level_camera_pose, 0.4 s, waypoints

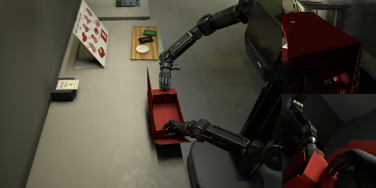R 145 912 919, -9 71 -70, -5 -70 -71, 50, tips 12 8 104, 17 71 106, 4 70 106, -10 71 102, -23 72 92. L 126 966 664, -73 66 -18, 16 -9 -98, 0, tips 13 -34 103, 18 -44 105, 1 -42 104, -10 -41 101, -23 -40 91. Base. Camera 991, 1 72 70, 100 -1 0
R536728480491571430495430429050t500500500i500500500m500500500r500500500l500500500 L532741416427566482516491402000t500500500i500500500m500500500r500500500l500500500 B500500500

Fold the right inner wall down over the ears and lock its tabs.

R537728475490568427498426432024t502523496i500488499m500493499r500493500l500493499 L531743415426565482517492402000t506462473i498521488m502509495r501505498
